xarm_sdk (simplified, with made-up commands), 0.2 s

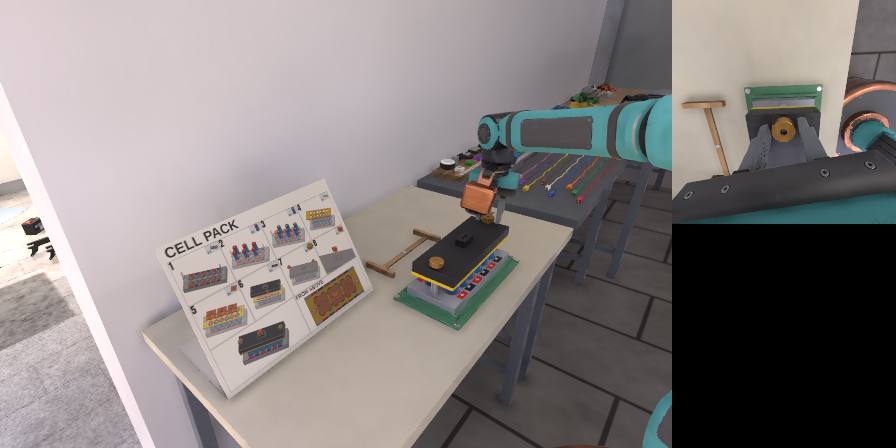R 573 -224 129, 0 -1 -100, -94 -33 0, 38. Base. Camera 93 638 605, 71 -53 -46, -62 -78 -5
arm.set_servo_cartesian([572.8, -223.7, 129.4, 179.8, -0.4, -70.6])
arm.set_gripper_position(293)
base.move(0.0, 0.0, 0.0)

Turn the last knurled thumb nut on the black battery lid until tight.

arm.set_servo_cartesian([572.8, -223.5, 129.1, 179.8, -0.5, -69.3])
